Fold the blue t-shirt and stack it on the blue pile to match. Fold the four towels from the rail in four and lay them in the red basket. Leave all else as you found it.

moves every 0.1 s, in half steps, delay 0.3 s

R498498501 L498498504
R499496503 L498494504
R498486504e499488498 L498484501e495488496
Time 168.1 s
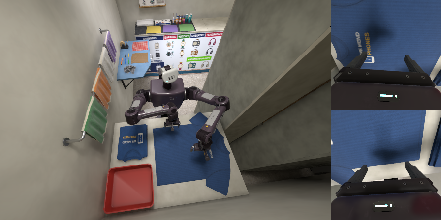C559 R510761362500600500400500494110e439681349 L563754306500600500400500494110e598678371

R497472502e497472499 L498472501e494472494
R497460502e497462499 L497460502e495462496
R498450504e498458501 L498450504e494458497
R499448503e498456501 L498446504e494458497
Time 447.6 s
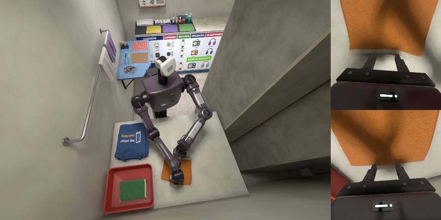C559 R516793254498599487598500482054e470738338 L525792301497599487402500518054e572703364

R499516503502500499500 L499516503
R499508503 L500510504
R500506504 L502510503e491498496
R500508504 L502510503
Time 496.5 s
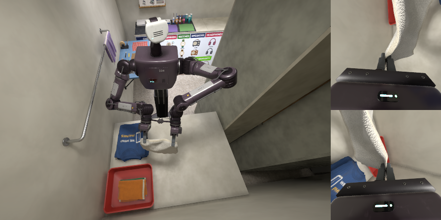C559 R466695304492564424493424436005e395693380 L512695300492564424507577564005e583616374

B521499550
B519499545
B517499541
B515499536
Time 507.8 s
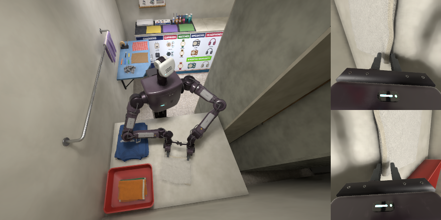C559 R501797306499580440487441421026e416739339 L546797298490580441513560579026e600696380

R498470492513488499500 L501468513515488498500
R499468489513486499500 L500470512515486498500
R498474485512484500500 L499474507513484499500e482484480
R498480480511484503500e549526539 L498480505513482499500e481486479
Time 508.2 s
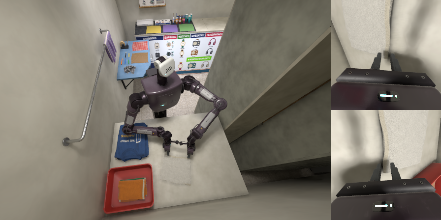C559 R501792308506588452489453412031e413749356 L547792302493588452511548587030e600692379

R500482475508482507500 L498482501510478501500e483496482
R500482468507478508500 L496486500509478504500e484496484
R501484461508478509500 L495486498509476504500e480496481
R501486458508478509500 L492486498509476504500e478502481
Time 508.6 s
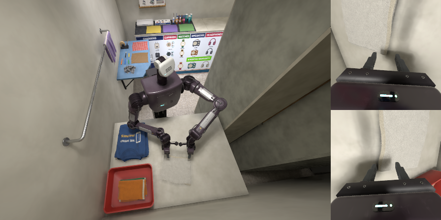C559 R501787305510592462500462407054e421756370 L547787304499592462500538592054e597688376

R501486453508476509500 L489488497509474504500
R499488450508476509500 L489488497511474503500
R501488449508476509500 L489488497512474505500
R502490451508474509500 L486492499510474506500
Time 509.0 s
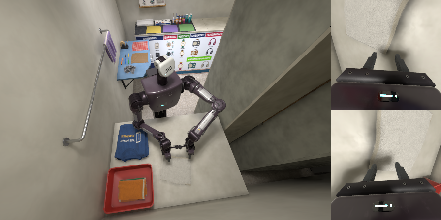C559 R501784296510595470519469407054e433758370 L546784303503595469482531593054e594688372

R501492453508474509500 L486494499509472504500
R500496459506474510500 L487496501509472504500
R502498462503474510500 L484496500507472505500
R503498464502472508500 L483498503503472505500
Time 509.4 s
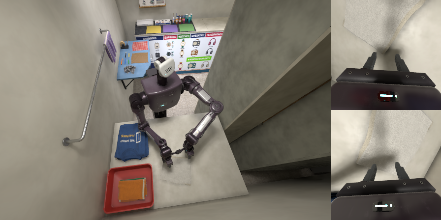C559 R502782284508597479539477411054e445757364 L543782302504597477462523590054e588689368

R505498468501472506500 L483500503501472506500
R508500470499472507500 L485502502501472506500
R510502469499472507500 L482502501499472507500
R510502469499472507500 L481504504499472507500
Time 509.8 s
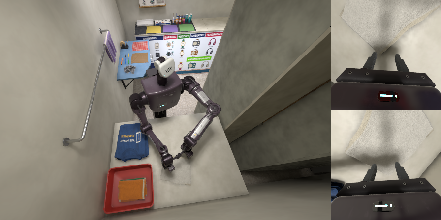C559 R502782275505599484558484420054e452754357 L540781302505599484442516580054e584691365

R512504473498472505500 L481506504501472506500
R516506475500474504500 L480506502501474506500
R516506475501474506500 L480508502499474507500
R515506478499474507500 L480508502499474507500
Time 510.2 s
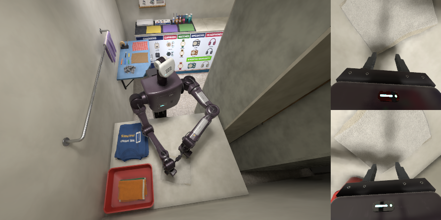C559 R504782268502599485575488435054e456751351 L536782302503599485425512565054e582694364

R516508479498476505500 L479508500499474507500e484508493
R517510481500476504500 L480510502500476504500
R516510484500476504500 L480510502500478504500
R517510486498478505500 L480510502501478506500
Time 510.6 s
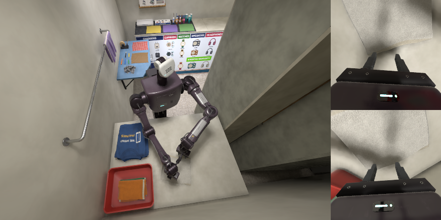C559 R508784262501599486587493452054e460747345 L532784302501599486413508549054e580697364

R518510487498480505500 L480512502501478506500
R516510488500480504500 L483512503500480504500
R516510491500480504500 L485510502498482504500
R514510492499484503500 L485510502498484505500
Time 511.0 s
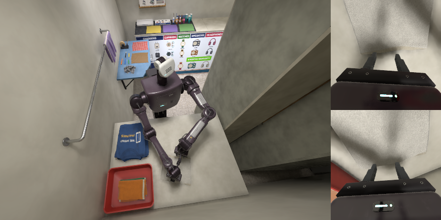C559 R512787257499599486595497468054e462742340 L527787301499599487405504532054e577699362

R508504498500490500500 L490506503499490503500
L498500504500496500500
hold
hold
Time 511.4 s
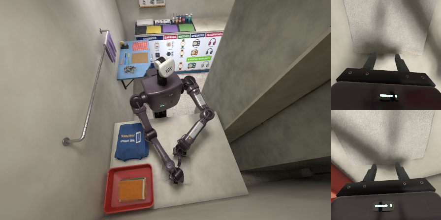C559 R515790254497599486598500482054e464738336 L524790301497599486402500518054e575703362

hold
L501500502
R499504503 L500506500
R498516501501500502500 L496514498502500499500
R497522499503498501500 L495522496502498499500
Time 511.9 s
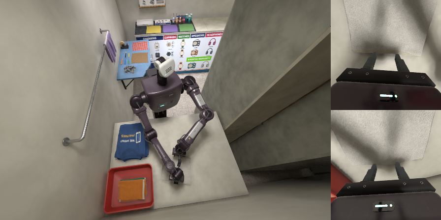C559 R515790254498599486599500484054e465738336 L523790301498599486401500516054e574703362

R499522498 L494524497503498501500
R500524500502498499500 L495524496503498501500
R500522500503498498500 L495522496502498499500
R498518501502498499500 L495520498502498499500
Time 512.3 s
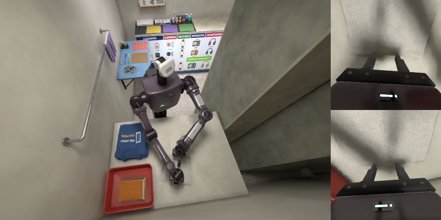C559 R515793254498599488599500484054e465737336 L523793300498599487401500515054e572704362

R499512503500498500500 L497514499
R498510504 L501508502
R499506503 L504510502
R499508503 L502510503
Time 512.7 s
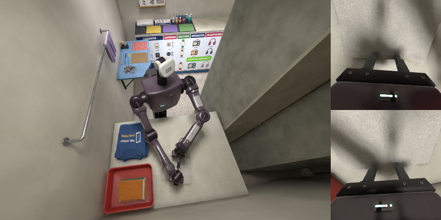C559 R515799253499599489599500486054e466736334 L522799299499599489401500514054e567707361

R499510503 L502510503
R499510503 L502510503
hold
R499510503500500500492 L502510503502500499492
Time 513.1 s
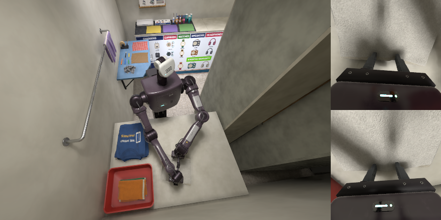C559 R515800253499599489599500486054e466735334 L521800299498599489401500514054e567708361

hold
hold
hold
hold
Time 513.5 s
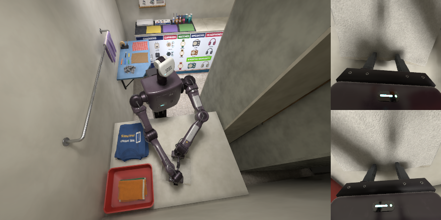C559 R515801253499599489599500486054e466735334 L521801299498599489401500514054e566708361

hold
R498510504501500502493 L502508503500500500492
hold
hold
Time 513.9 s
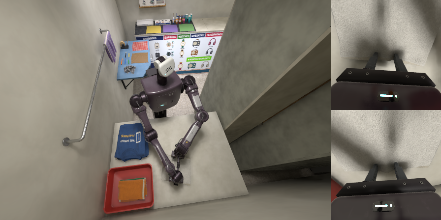C559 R515801253499599489599500486046e466735333 L521801299498599489401500514047e566708361

hold
R498510504500500500492 L502508503502500499493
hold
hold
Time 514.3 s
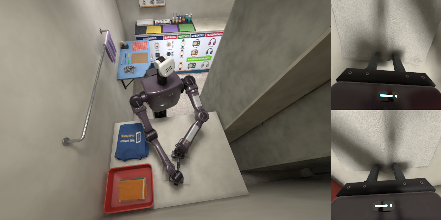C559 R515801253498599489599500486040e466735333 L521801299498599489401499514039e566708361

hold
R498510504502500499492 L502508503499500498491
hold
R498508505501500502500
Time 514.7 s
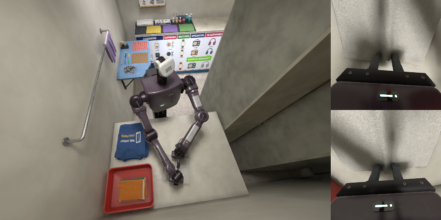C559 R515801253499599489599500486033e466735333 L521801299498599490401499514033e566708361

hold
R498510504500500500492 L503508505502500499493
hold
hold
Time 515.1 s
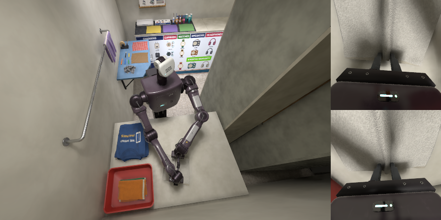C559 R515801253499599489599500486026e466735333 L521801299498599489401500513026e566708361

hold
R498510504501500502490 L502508503500502500490
R498510504501500502490 L502508503500502500490
R497510506501500502494 L501510506502500499493
R497510506500500500494 L501510506502500499493
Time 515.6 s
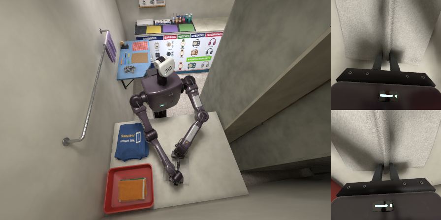C559 R516801253499599489599499487019e466735333 L521801299499599489401500513021e566708361

R498510504500500500494 L499510507503500501495
R498510504500500500495 L499510507503500501495
R498510504500500500495 L499510507502500499495
R498510504501500502495
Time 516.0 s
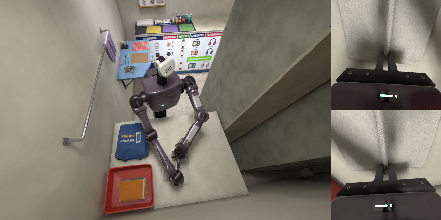C559 R516800253499599489599500487012e466735333 L522801298499599489401500514011e566708361

hold
hold
R498496504 L499494507
R498482504 L499480507
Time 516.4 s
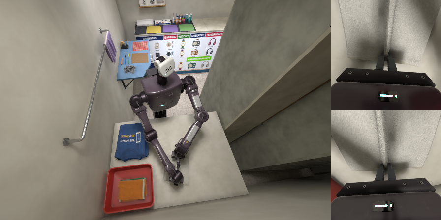C559 R515800253498599489599500486009e466735333 L522801298499599489401501513009e566708360

R498466504 L499468507
R499454503499500498500 L499456507
R500448504 L501450506500502500500e506470494
R500444504500502496500 L503448505501502497500e499464489
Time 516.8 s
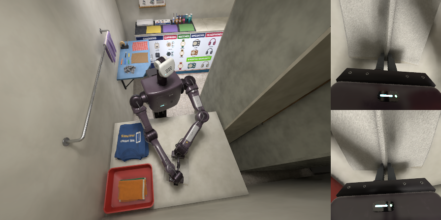C559 R515799253498599490599501486008e466735334 L522799298499599489401500513009e567707360

R501438502500504491500 L504442502501504493500e492454486
R500436500499506489500 L505438502501506490500e486438483
R499432498499506489500 L509434500500506488500e485430486
R500434500500506488500 L513436499499506487500e481428488
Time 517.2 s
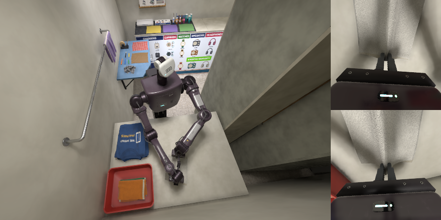C559 R515789254500599490599499486008e466736335 L522788299500599489401501514009e569701360

R503440501499508487500e509490495 L516442500499508487500e480436493
R503446498497512486500e511498503 L518450499498510485500e481444495
R504452495496516484500 L520456495497514486500e483450498
R506454494494520485500 L525458491497520486500e485448502
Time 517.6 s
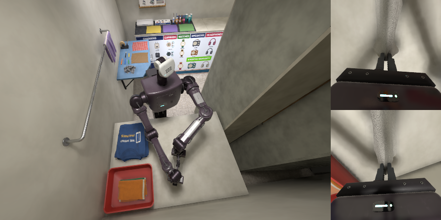C559 R515775253508599490598490481008e468737337 L524775298508599489402510519009e567686357

R508456493494522485500 L529458486496522484500e483450503
R509458492494522485500 L531460482494520485500e489460504
R510462490494520485500 L532462480494520485500
R512464489494520485500 L537462477494520485500
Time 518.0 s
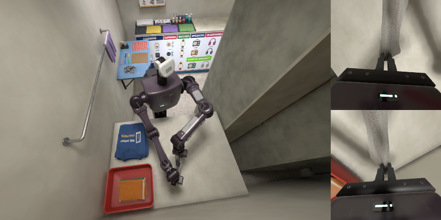C559 R516765252517597485593479471008e470738339 L528765296517597485407520529009e565673357

R515464489494522485500 L543466474494520485500
R515466489493522488500 L543468471494520485500
R515472487493520488500 L544470468495520487500
R514474485494518485500 L546474467495520487500
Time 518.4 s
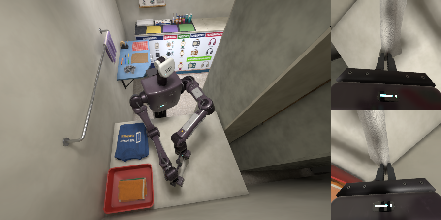C559 R519756249525594478585468458008e471737339 L535756291525594478415532542008e564665359

R515478487495518487500 L546478467495518487500
R515480487495518487500 L546480467495518487500
R515484487495516487500 L546484467493518488500e504494502
R516486488496516489500 L544488468494516490500e501496502
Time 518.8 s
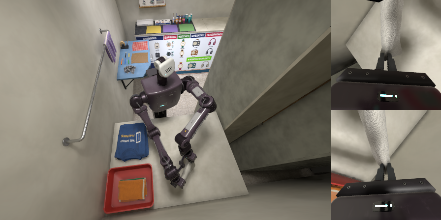C559 R522750246530590470574458448008e472737339 L545750283530591470426542553008e565662360

R516490488495516491500 L543490471497514490500
R514492488495514491500 L540492473497514490500
R512494489497512490500 L536494475495512491500
R509496492498510492500 L532496480496510493500e511520496
